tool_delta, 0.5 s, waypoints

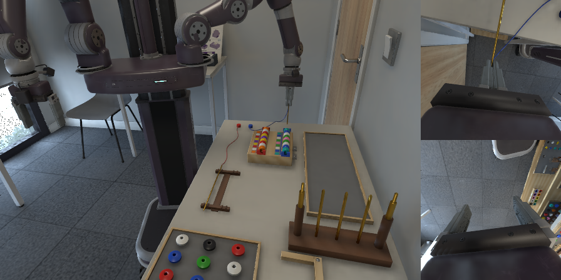R -533 315 740, 0 100 0, 100 0 -3, 94. L 310 461 1105, -7 98 -21, -96 -1 27, 3. Base. Camera 519, -4 49 87, 100 8 0

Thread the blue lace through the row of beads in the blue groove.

R499499500500500500500 L509499509501498501497 B500500500
